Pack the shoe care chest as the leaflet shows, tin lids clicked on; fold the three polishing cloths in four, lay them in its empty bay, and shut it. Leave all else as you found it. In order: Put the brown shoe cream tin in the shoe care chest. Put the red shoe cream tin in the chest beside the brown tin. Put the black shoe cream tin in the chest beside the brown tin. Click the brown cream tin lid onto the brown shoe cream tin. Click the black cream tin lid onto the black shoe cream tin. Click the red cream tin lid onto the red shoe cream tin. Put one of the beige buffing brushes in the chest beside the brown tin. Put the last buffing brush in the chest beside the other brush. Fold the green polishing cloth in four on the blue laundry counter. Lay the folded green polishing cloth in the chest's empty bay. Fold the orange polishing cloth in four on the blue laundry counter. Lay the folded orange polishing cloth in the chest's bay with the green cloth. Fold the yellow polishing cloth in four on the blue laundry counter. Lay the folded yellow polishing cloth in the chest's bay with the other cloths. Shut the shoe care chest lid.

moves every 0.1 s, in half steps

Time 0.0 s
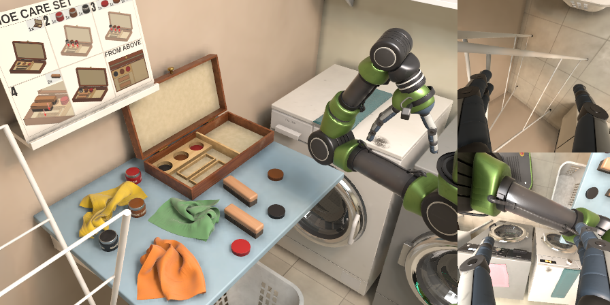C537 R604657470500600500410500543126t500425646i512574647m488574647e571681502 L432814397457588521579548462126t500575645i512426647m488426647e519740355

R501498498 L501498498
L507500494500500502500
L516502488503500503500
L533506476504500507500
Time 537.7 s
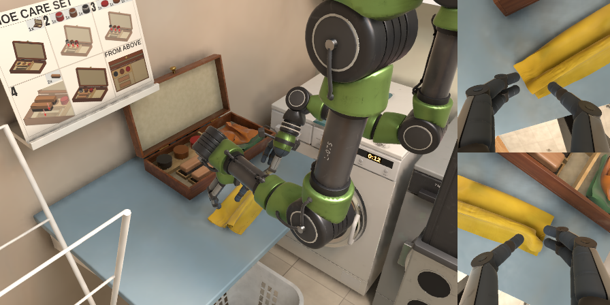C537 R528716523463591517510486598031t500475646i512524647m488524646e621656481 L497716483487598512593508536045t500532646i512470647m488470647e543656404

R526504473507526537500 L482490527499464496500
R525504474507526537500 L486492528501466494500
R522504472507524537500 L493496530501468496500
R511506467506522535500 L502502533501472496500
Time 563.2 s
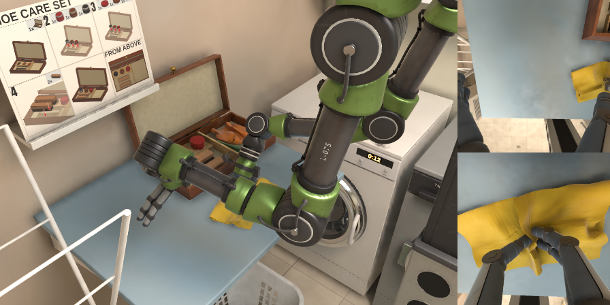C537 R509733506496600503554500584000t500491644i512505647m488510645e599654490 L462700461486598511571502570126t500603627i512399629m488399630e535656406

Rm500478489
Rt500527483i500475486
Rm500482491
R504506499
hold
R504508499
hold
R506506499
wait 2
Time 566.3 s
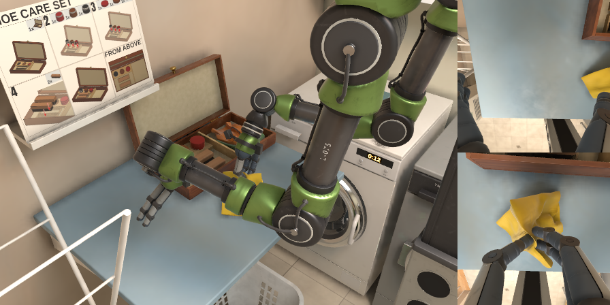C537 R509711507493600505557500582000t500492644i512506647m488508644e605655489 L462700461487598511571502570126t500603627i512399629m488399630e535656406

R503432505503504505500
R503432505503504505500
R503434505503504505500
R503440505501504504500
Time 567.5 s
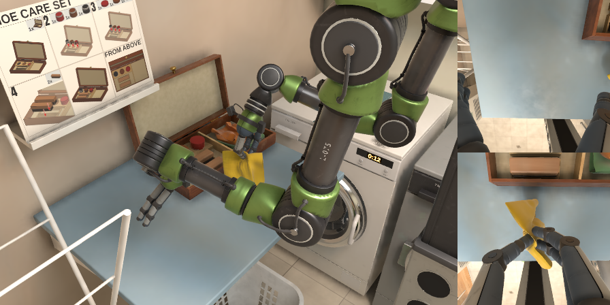C537 R510694509489599507561501580000t500492644i512506647m488508644e606655488 L462700461486598511571502570126t500603627i512399629m488399630e535656406

hold
hold
hold
hold
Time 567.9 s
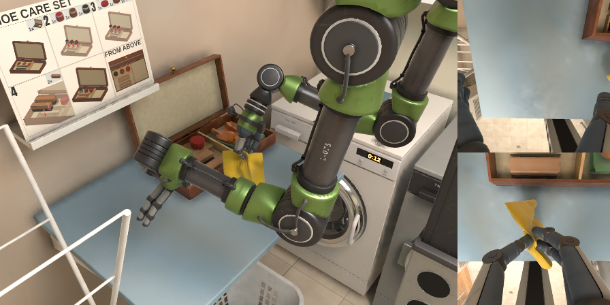C537 R510694509489599507561501580000t500492644i512506647m488508644e606655488 L462700461487598511571502570126t500603627i512399629m488399630e535656406

hold
hold
hold
hold
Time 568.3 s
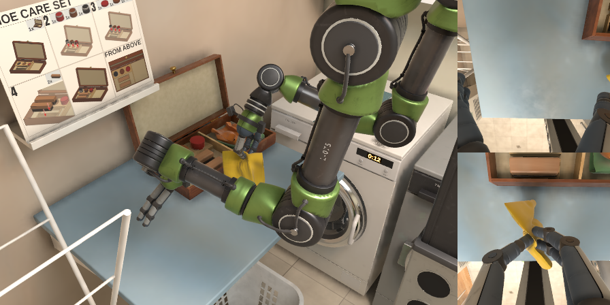C537 R510694509489599507561501580000t500492644i512506647m488508644e606655488 L462700461487598511571502570126t500603627i512399629m488399630e535656406

hold
hold
hold
hold
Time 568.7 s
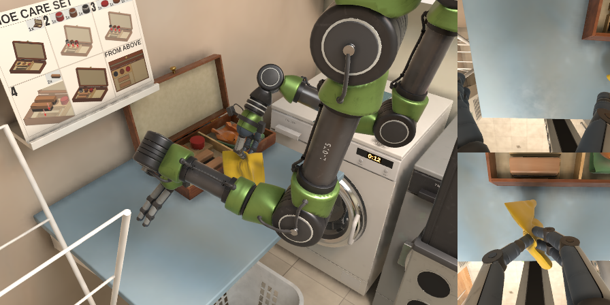C537 R510694509489599507560501580000t500492644i512506647m488508644e606655488 L462700461487598511571502570126t500603627i512399629m488399630e535656406

hold
hold
hold
hold
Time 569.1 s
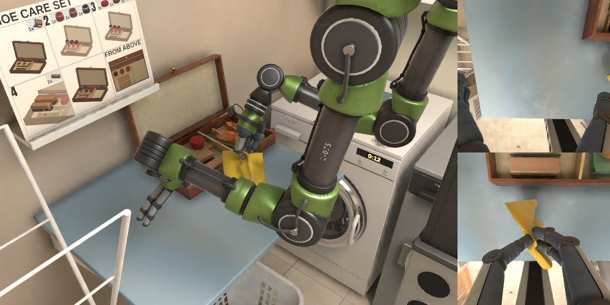C537 R510694509489599507561501580000t500492644i512506647m488508644e606655488 L462700461487598511571502570126t500603627i512399629m488399630e535656406

R505496505502496501500t500523487i500478488m500485493
R505494513505492503500t500520489i500480490m500487494
R508488527510484506500t500518490i500482491m500489495
R510482541514478507500t500517492i500483492m500490496
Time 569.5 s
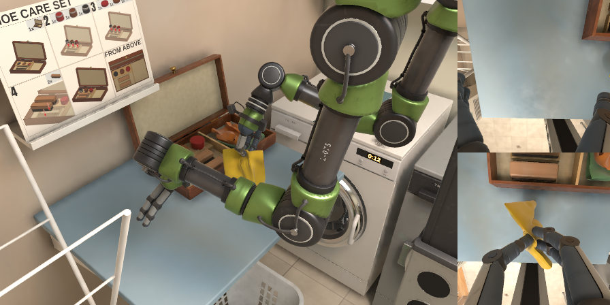C537 R510693511486599510556500583000t500492644i512506647m488508644e606655488 L462700461487598511571502570126t500603627i512399629m488399630e535656406

R513476554519470510500t500516492m500491496
R515474562521466511500i500484492
R516474566521462511500t500515493i500485493m500492497
R516474568521462511500
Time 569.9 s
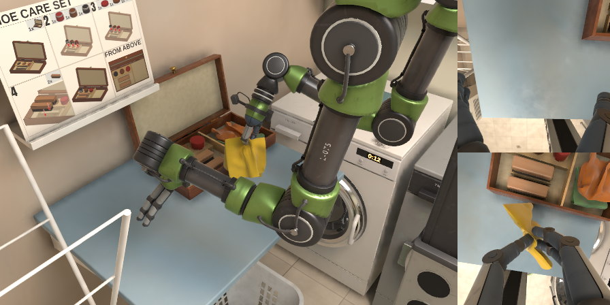C537 R512689522477596518539492592000t500492644i512506647m488508645e606655490 L462700461487598511571502570126t500603627i512399629m488399630e535656406

R513476571523464509500t500514493
R511480573522466507500
R508486576521468503500
R505492581521468501500i500486493
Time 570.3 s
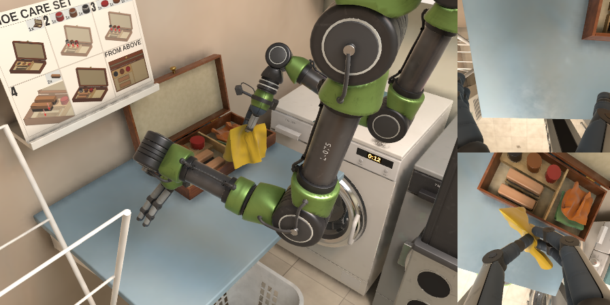C537 R513686535469592524520482596000t500492644i512505647m488508645e604655492 L462700461486598511571502570126t500603627i512399629m488399630e535656406

R502496586522470499500m500492497
R502498588522470497500t500513494
R502498586522470497500
R502498586522470497500
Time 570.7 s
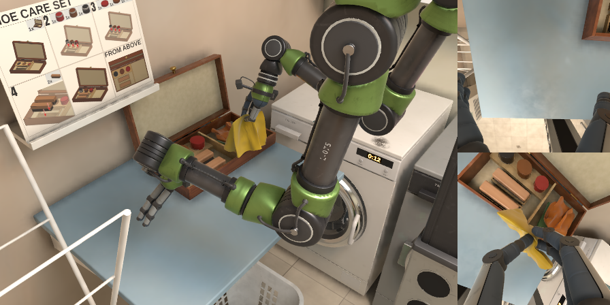C537 R513686550465589529503470595000t500492644i512505647m488508645e599653498 L462700461486598511571502570126t500603627i512399629m488399630e535656406

R502500586522472497500
R500498586520472497500
R497500583518474498500
R494500579516476496500
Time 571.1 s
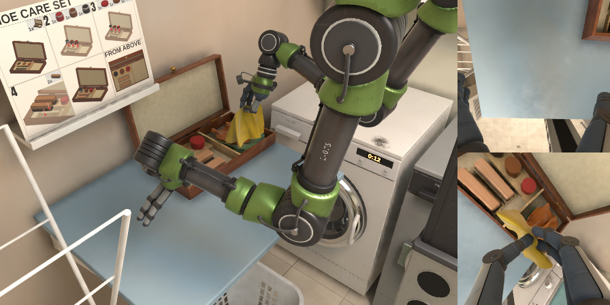C537 R512686564461586533487460591000t500492644i512505647m488508645e595651504 L463700461486598511571502570126t500603627i512399629m488399630e535656405

R489500573513480495500
R483500568509484494500
R477502561507486494500
R473502558505488495500
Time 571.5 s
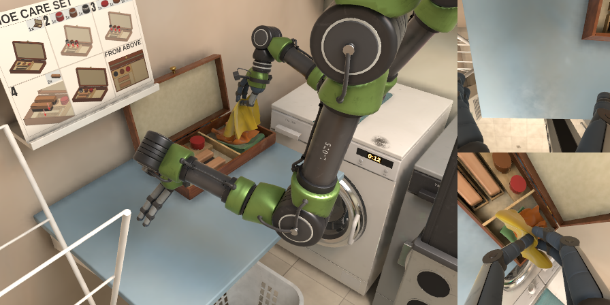C537 R509686576461586533477456587000t500492644i512505647m488508645e589647512 L463700461486598511571502570126t500603627i512399629m488399630e535656405

R472502556503490493500
R472502556503492493500
R473502552503492493500
R476502545503492493500
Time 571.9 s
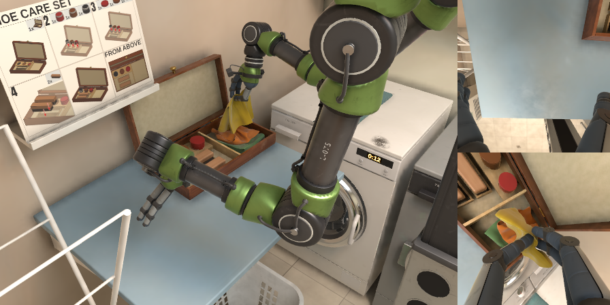C537 R504687585463587532471456585000t500492644i512505647m488508645e582641520 L462700461486598511571502570126t500603627i512399629m488399630e535656405

R481500533501494496500
R489500523
R496498511500498500500
hold
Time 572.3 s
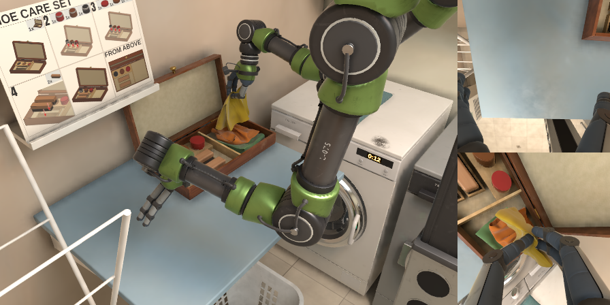C537 R502687589463587532468456584000t500492644i512505647m488508645e578636525 L462700461486599511571502570126t500603627i512399629m488399630e535656405

R502498500
hold
hold
hold
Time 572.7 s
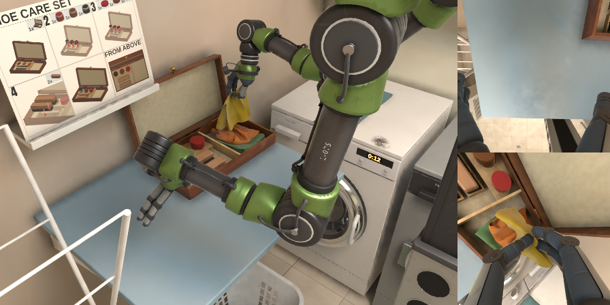C537 R502688589463587532468456584000t500492644i512505647m488508645e578636525 L463700461486598511571502570126t500603627i512399629m488399630e535656405

hold
hold
hold
hold
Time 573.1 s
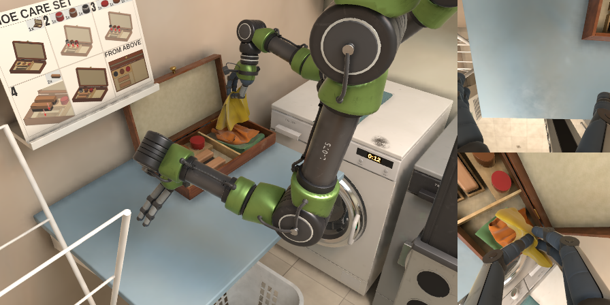C537 R502688589463587532468456584000t500492644i512505647m488508645e578636525 L463700461486598511571502570126t500603627i512399629m488399630e535656405

hold
hold
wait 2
L502498500501496498500
L502498501505492495500
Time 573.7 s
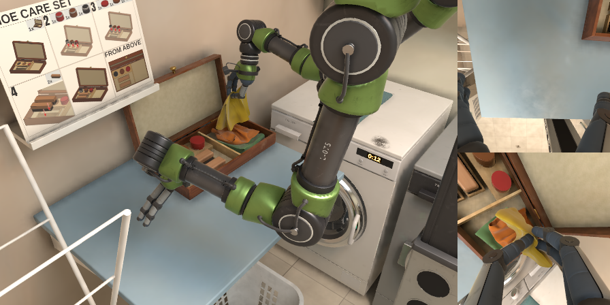C537 R502688589463587532468456584000t500492644i512505647m488508645e578636525 L463700461487599511570501571126t500603627i512399629m488399630e535656405

L503498503510486491500
L505500505515478486500
L506500507519472483500
L506498507522468480500
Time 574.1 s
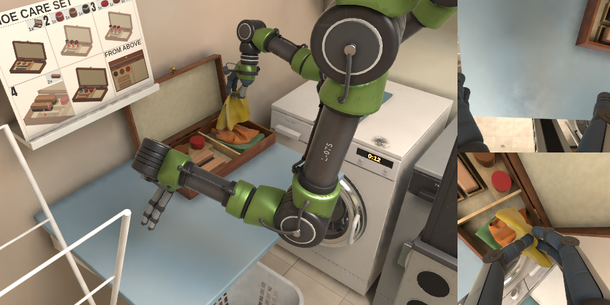C537 R502688589463587532468456584000t500492644i512505647m488508645e578636525 L463700463493598518560490579126t500603627i512399629m488399630e536656405

L504498509522468480500
L506498509522468480500
L506500509522468480500
L508500508524468480500
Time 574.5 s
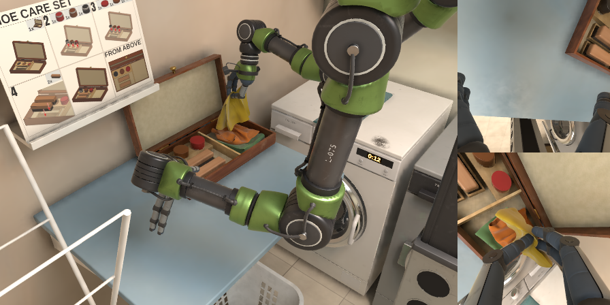C537 R502688589463587532468456584000t500492644i512505647m488508645e578636525 L464700465500595530543473586126t500603627i512399629m488399630e538656403

L506500509524468480500
L506498509524466480500
L506498509522468480500
L506498509522468480500
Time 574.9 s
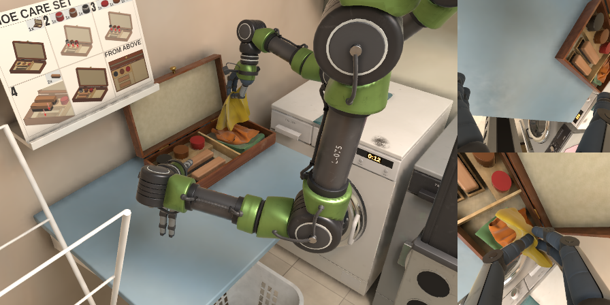C537 R502688589463587532468456584000t500492644i512505647m488508645e578636525 L465700467504590543522457588126t500603627i512399629m488399630e541656402

L506500509522468480500
L508500508522466480500
L508500508522468480500
L508500508522468480500
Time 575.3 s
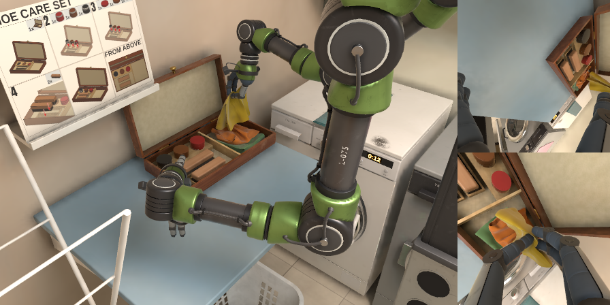C537 R502688589463587532468456584000t500492644i512505647m488508645e578636525 L466700469505584555500445584126t500603627i512399629m488400630e546656400

L508500508522468480500
L506500509522468480500
L508500508520468481500
L506500509520472481500
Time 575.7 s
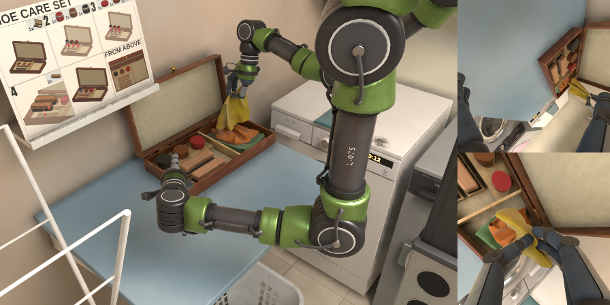C537 R502688589463587532468456584000t500492644i512505647m488508645e578636525 L467700471503576565478437574126t500603627i512399629m488400630e551656399

L508500506515476486500
L505500505512484489500
L504500501507490494500
hold
